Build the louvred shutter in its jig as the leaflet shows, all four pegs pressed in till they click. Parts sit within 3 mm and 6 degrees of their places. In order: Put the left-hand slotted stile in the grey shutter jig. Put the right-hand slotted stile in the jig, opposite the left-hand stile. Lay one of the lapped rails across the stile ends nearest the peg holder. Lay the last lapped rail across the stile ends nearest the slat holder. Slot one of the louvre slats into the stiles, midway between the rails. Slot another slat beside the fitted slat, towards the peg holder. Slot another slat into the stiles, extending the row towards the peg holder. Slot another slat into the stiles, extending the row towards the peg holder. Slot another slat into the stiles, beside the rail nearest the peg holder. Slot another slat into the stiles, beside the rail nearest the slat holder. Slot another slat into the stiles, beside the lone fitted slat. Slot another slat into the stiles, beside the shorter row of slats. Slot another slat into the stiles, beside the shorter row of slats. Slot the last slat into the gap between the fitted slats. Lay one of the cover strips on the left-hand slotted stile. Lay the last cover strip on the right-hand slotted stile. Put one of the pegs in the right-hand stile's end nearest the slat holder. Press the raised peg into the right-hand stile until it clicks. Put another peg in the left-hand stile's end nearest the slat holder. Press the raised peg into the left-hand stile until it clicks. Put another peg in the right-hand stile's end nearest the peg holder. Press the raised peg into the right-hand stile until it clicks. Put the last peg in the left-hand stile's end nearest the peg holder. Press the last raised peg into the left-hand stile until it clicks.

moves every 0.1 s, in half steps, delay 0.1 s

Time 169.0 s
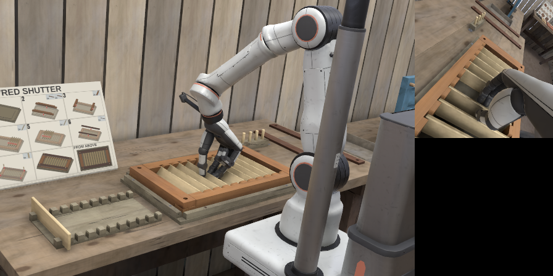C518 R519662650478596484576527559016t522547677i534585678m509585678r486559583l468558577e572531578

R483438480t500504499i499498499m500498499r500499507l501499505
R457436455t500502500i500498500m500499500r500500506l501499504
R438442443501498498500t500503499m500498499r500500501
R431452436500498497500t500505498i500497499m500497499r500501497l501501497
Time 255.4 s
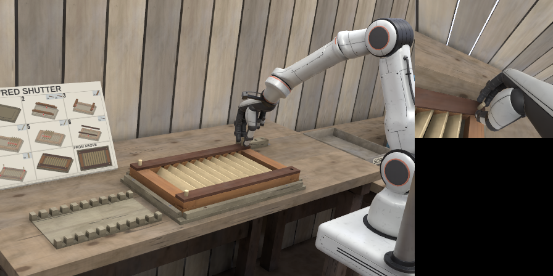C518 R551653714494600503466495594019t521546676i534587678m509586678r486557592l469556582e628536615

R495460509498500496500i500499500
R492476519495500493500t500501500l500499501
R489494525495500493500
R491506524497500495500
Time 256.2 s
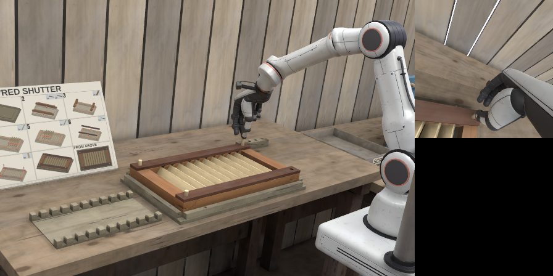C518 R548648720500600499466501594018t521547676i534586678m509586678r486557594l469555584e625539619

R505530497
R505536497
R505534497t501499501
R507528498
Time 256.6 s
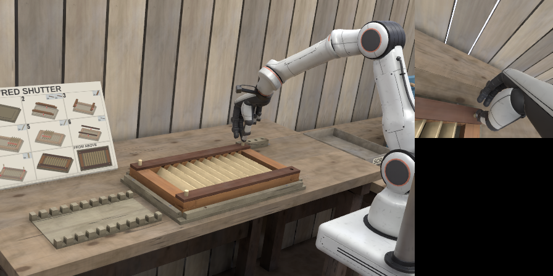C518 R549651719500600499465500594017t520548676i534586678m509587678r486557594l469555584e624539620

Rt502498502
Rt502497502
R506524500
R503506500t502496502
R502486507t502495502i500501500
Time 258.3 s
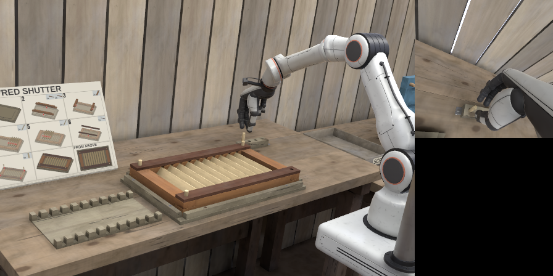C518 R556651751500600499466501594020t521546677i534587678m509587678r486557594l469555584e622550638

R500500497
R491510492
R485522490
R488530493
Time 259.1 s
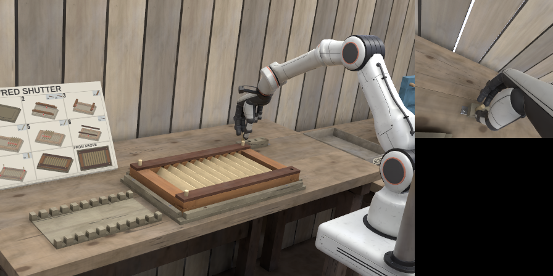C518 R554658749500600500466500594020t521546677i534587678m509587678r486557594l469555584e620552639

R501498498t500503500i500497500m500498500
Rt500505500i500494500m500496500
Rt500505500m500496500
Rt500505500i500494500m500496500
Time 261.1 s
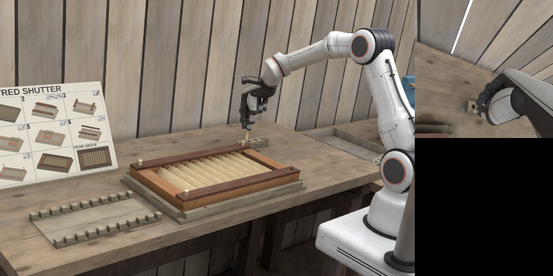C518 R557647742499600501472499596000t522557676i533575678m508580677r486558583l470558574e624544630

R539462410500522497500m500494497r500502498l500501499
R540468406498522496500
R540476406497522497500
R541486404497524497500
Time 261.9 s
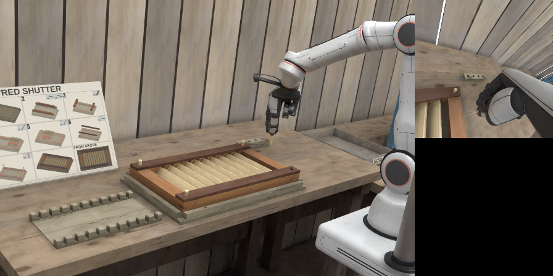C518 R574637701499600502507498600000t522557676i533575678m509580677r486560580l469560572e642530598

R543510403496524499500
R541510404496524499500
R538510414497522497500
R531508429497518497500
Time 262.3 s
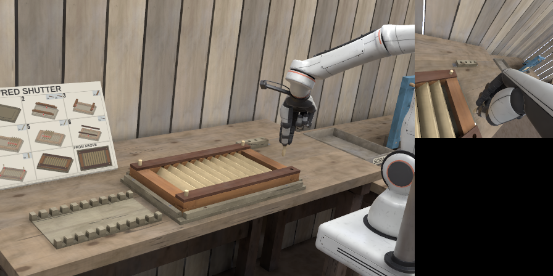C518 R583638680499600502525498597000t522557676i533575678m509580677r486560580l469560572e652529587

R523506448496512499500
R513504472496506499500
hold
hold
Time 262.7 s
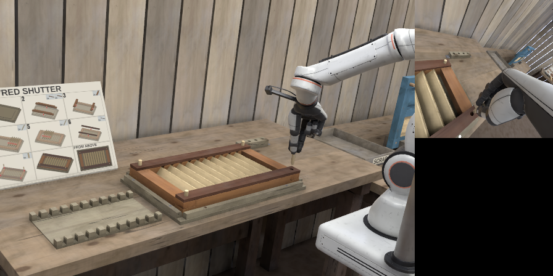C518 R588640669499600502534499594000t522557676i533575678m509580677r486560580l469560572e659530582

Rt500509497i500496499r499501499
R500500500498500499500
hold
R501502498500500500500
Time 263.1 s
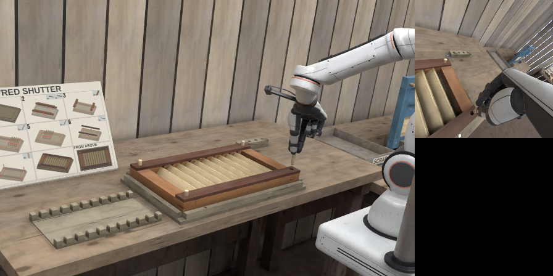C518 R588640669500600501534499594000t522557676i534574678m509580677r485561579l469560572e658529583

R503504497504500501500
R501506496506500502500
R501508496506500502500
R501508496504500501500
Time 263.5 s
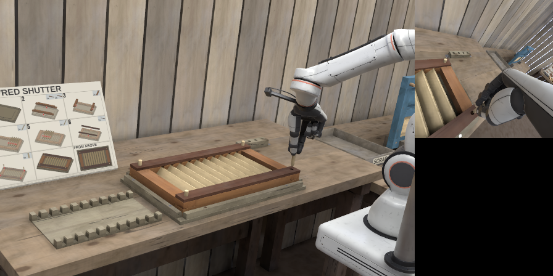C518 R588641668499600503534497594000t522557676i534574678m509580677r485561579l469560572e659529583

R501508496504500501500
R503510497504500501500
R504516498
R503518500
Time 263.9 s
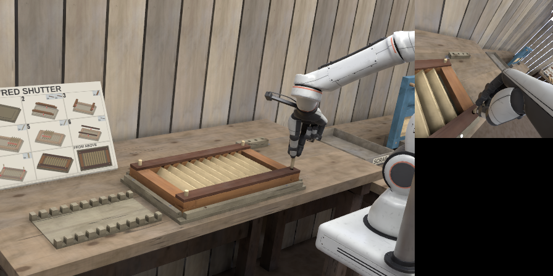C518 R588643667499600506534494594000t522557676i534574678m509580677r485561579l469560572e659530583

R500518500
R500520500
R501524498
R503524500
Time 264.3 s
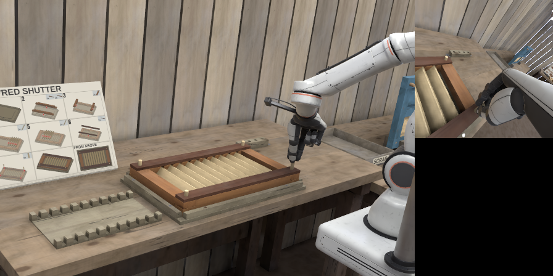C518 R588647667499600507534494594000t522557676i534574678m509580677r485561579l469560572e657529584

R503524500
R503520500
hold
R500502500
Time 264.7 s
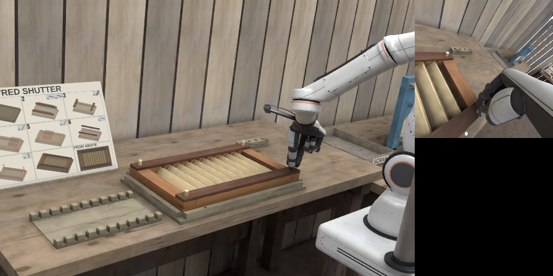C518 R589653667498600507534494594000t522558676i534574678m509579677r485561579l469560572e654529586

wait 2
Rt500505499i499498500m500497499
Rt499500500i500499500m500499500
Rt500499500i500501500m500501500
Rt500498500i500502500m500502500
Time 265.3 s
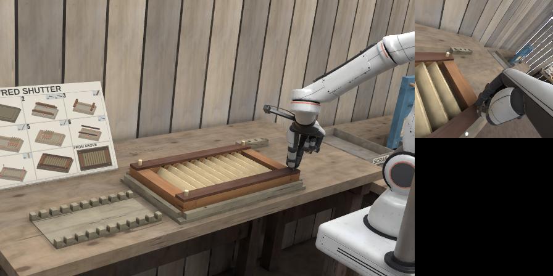C518 R588653667498600507534494594000t521557676i534574678m509580677r485561579l469560572e653529586

Rt500498500i500503500m500503500
Rt500497500i500503500m500503500
Rt500493500i501511499m500508500r500498505l501497503
Ri501513500m500508501l500498504
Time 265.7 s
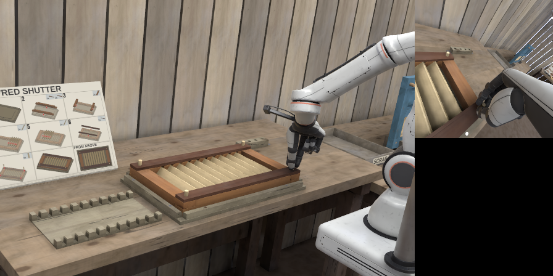C518 R588653667498600507534494594005t521554676i534577678m508583677r485561579l469560572e653529586

Rt500495500i499509500r501496506l501497508
Ri499502501m500500501r500499508l500499505
R501488498i499498500m500496500r500499506
R501468498t500499501r500501505l501500502
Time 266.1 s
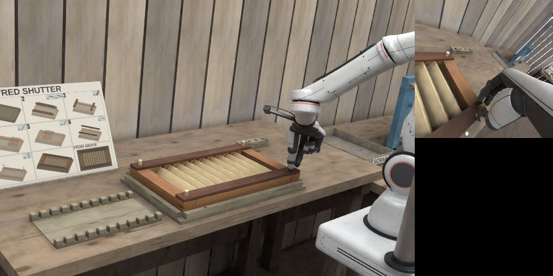C518 R589653667499600506534494594019t521548676i534588678m508589678r486557589l469556580e653529586

R502460507497500500500r500500503l501500502
R506470518494500498500r500500503l501500502
R508486528491500498500l500500502
R510500529491500498500l500500502
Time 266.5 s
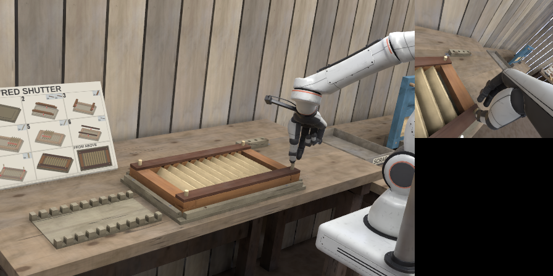C518 R589646669499600504534497594018t521547677i534587678m508586678r486557593l469556582e656529584

R509510523494500498500
R505518509l501499501
R502522501l501499501
R503524497
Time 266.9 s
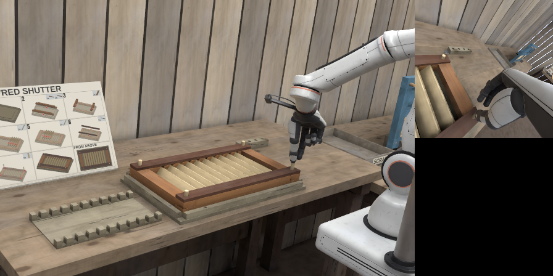C518 R590648673500600500534500594018t521547677i534587678m508586678r486557594l470556584e653529586

R504526495
R504532495t500498500
R503528497
R505528497
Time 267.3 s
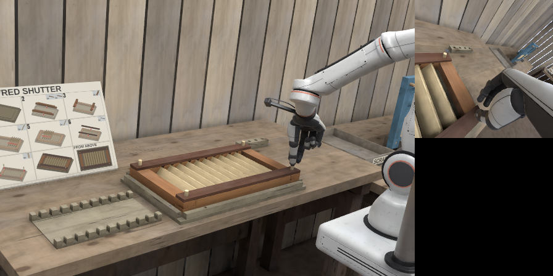C518 R590651673499600500534501594015t520550676i534587678m508586678r486557594l470555585e651529587

Rt502495501
Rt502494502
hold
R507512501t503493503
R506490502
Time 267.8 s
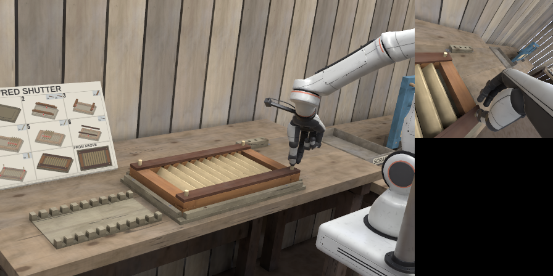C518 R590651672499600499534501594015t520550675i534587678m508586678r486557594l470555585e651529587

R509466502t502485502i500507500m501508500
R514446502t500484500i500513500m501513500
R523440498t499485499i500517500m500517500
R525442498t498487499i500517500m500517500
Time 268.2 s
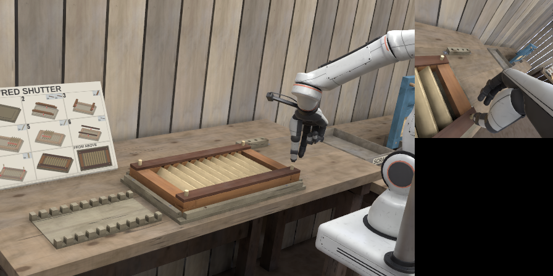C518 R592644673500600500534500594037t523535677i534593678m509593678r486557594l470555585e656529584

R527444499t499490499i500513500m500513500
R525446498t499494500m500508500
R525446498
R525446498
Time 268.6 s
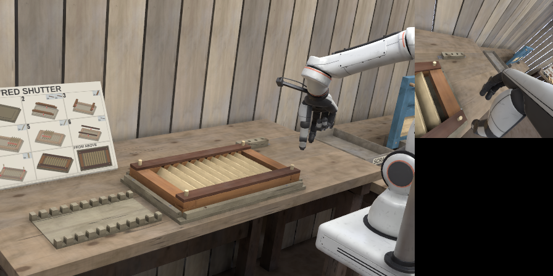C518 R598632673500600500534500594069t521521676i534611678m509611678r486557594l470555585e664531576

R525450498
R523456498
R516466500
R511476499
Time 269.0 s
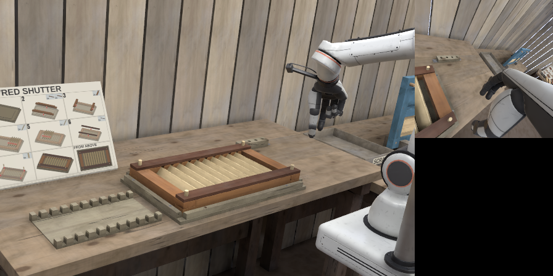C518 R603621672500600500534500594070t521521677i534612678m509612678r486557594l470555585e670533570

R508484499
hold
hold
hold
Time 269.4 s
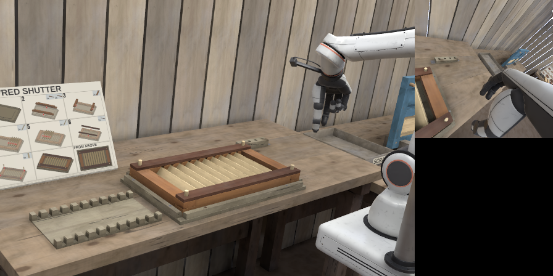C518 R605617672500600500534500594070t521521677i534612678m509612678r486557594l470555585e671534568

hold
hold
R500502503
hold
hold
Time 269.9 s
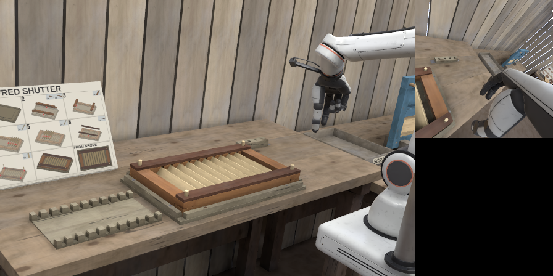C518 R605617672500600500534500594070t521521677i534612678m509612678r486557594l470555585e671533568

hold
hold
hold
hold
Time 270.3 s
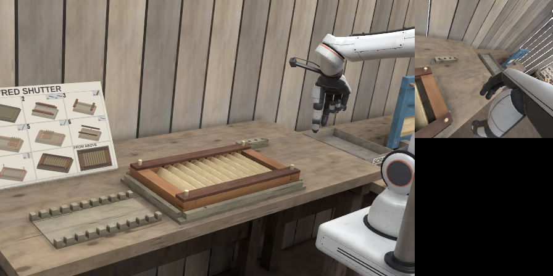C518 R605617672500600500534500594070t521521677i534612678m509612678r486557594l470555585e671533569

hold
hold
hold
hold
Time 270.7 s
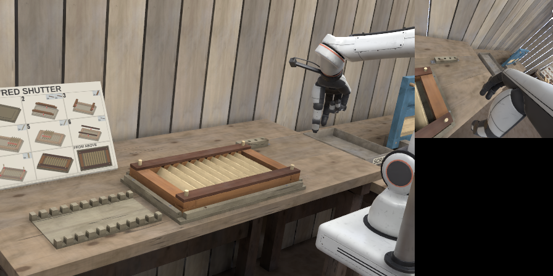C518 R605617672500600500534500594070t521521677i534612678m509612678r486557594l470555585e671533569

done
